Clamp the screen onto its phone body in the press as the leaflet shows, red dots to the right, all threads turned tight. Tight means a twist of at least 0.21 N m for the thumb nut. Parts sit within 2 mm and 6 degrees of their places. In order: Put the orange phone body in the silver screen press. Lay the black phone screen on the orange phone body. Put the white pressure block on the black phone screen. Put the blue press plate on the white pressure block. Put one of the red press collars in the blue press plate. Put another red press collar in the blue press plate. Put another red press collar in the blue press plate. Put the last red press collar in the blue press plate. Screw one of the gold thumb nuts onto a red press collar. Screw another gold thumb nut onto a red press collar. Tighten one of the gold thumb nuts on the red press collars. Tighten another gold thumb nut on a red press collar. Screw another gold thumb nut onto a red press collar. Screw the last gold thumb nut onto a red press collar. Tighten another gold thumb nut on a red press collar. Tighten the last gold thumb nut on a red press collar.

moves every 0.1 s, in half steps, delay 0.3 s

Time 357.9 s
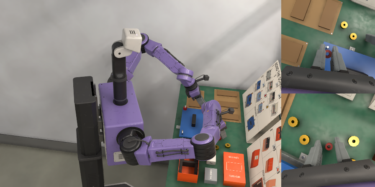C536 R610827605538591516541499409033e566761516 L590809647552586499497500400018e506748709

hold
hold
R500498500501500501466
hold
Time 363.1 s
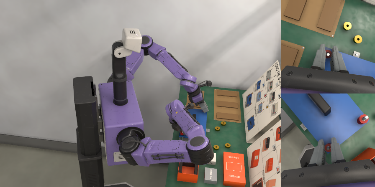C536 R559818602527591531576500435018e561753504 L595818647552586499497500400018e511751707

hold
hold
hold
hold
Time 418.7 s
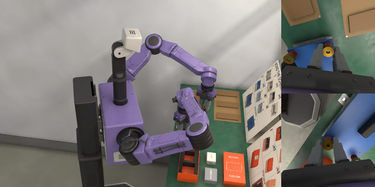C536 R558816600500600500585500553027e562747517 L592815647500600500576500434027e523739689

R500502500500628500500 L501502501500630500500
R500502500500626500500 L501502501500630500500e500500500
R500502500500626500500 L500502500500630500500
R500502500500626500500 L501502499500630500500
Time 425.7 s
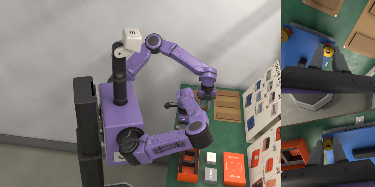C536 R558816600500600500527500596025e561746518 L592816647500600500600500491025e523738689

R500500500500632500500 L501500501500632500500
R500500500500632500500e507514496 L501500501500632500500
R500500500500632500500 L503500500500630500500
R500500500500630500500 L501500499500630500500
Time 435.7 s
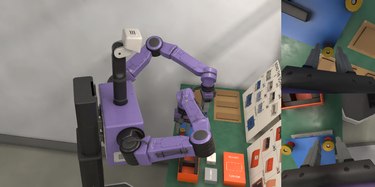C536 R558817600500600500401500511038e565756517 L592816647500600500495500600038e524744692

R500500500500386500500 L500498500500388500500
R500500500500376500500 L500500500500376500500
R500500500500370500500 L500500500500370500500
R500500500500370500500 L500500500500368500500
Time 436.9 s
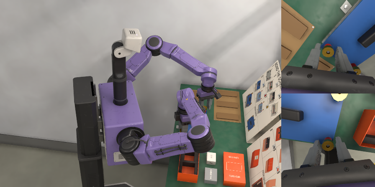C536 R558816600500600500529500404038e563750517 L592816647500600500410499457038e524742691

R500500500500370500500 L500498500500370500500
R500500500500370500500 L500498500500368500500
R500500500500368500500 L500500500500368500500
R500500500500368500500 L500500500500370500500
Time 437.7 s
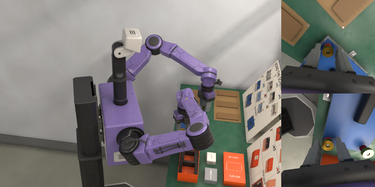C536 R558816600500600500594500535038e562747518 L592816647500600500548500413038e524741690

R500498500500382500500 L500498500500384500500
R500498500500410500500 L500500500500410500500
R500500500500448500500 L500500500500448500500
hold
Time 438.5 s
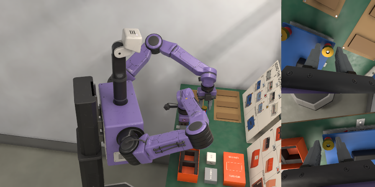C536 R558816600500600500510500599038e561746518 L592816647500600500600500505038e523738689

R500500500 L500500500
hold
hold
hold
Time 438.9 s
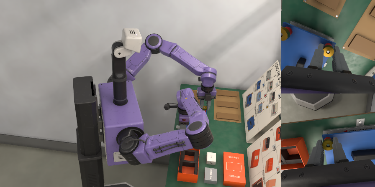C536 R558816600500600500511500599025e561746518 L592816647500600500600500505025e523738689

R500500500500536500500 L500500500500536500500
R500500500500572500500 L500500500500570500500
R500500500500606500500 L500500500500602500500
R500500500500620500500 L500500500500614500500
R500500500500628500500 L500500500500622500500
R500500500500630500500 L500500500500624500500
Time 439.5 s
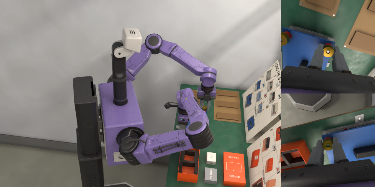C536 R558816600500600500530500596025e561746518 L592816647500600500599500487025e523739689

R500500500500632500500 L500500500500624500500
R500500500501632501500 L500500500500624500500
R500500500501632501500 L500500500500624500500
R500500500501630501500e506514497 L500500500500626500500
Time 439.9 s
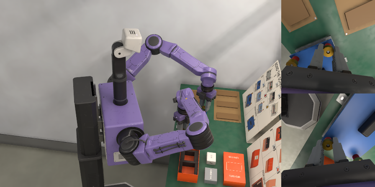C536 R558816600500600500588500548025e562746518 L592816647500600500565500424025e523740690

R500500500500630500500 L501500499500626500500
R500500500500632500500 L501500499500626500500
R500500500500632500500 L501500499500624500500
R500500500501632501500 L501500499500624500500
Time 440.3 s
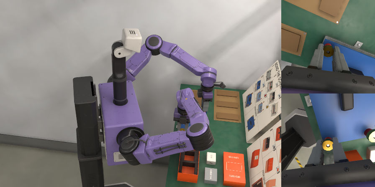C536 R558816600500600500595500469025e562748518 L592816647500600500493500400025e524741691

R500500500501630501500 L501500499500624500500
R501500499501630501500 L500500500500624500500
R501500499500630500500 L500500500499624499500e500498500
R501500499500630500500 L500500500499624499500
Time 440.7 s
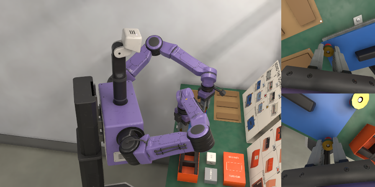C536 R558816600500600500543500410025e563750518 L592816647500600500425500433025e524742691

R501500499500622500500 L500500500500616500500
R501500499500608500500 L500500500500602500500
R501500499500572500500 L500500500500568500500
R500500500500538500500
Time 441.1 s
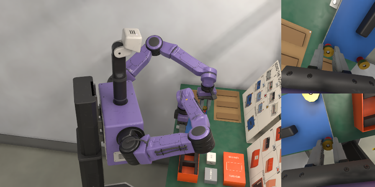C536 R558817600500600500465500406025e564752517 L592816647500600500400500504025e524742692

L500500500500512500500
hold
hold
R500500500500502500515 L500500500500504500516
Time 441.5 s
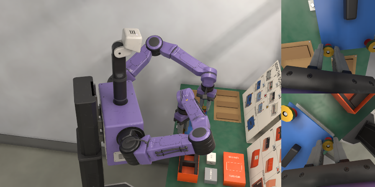C536 R558817600500600500425500434027e564753517 L592816647500600500412500548026e524743692

hold
hold
hold
hold
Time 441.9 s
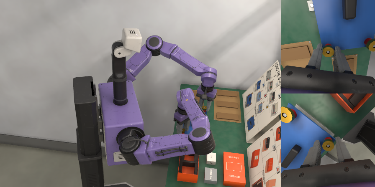C536 R558817600500600500424500435041e564753517 L592816647500600500413500549042e524743692

hold
R500486500 L500486500
R500470500 L500470500
R499444496 L501444501
R496428490 L501428510
R493418466 L506418533
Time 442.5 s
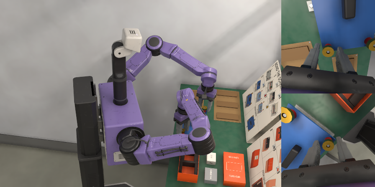C536 R558816600500600500423500436041e564753517 L592816647500600500414500550042e524743692

R488420443 L509420557
R485432427 L511432571
R486448429 L513446570
R490464442 L510464558
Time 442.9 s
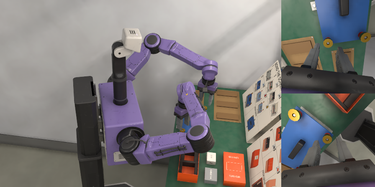C536 R557805598500600500423500436041e562747514 L593805649500600500414500550042e521738691

R493476457 L507478543
R495488477 L505488523
hold
L501498501
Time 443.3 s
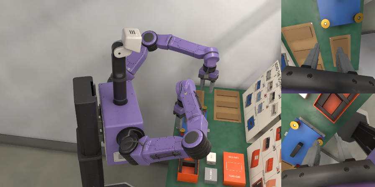C536 R555794586500600501423501436041e556744502 L595794661500600500414500550042e517736693

hold
hold
hold
hold
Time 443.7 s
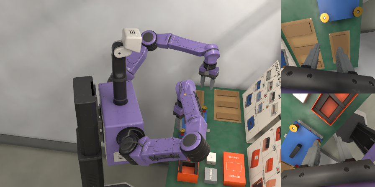C536 R554793583500600500423500436041e555744500 L595792664500600500414500550042e517736693

hold
hold
hold
hold
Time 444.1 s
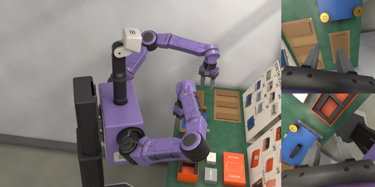C536 R554793583500600500423500436041e555744500 L595792664500600500414500550042e517736693

hold
hold
hold
hold
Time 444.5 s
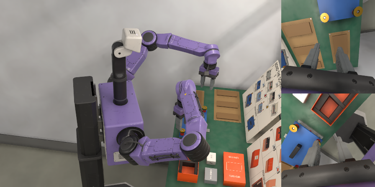C536 R554793583500600500423500436041e555744500 L595792664500600500414500550042e517736693

done
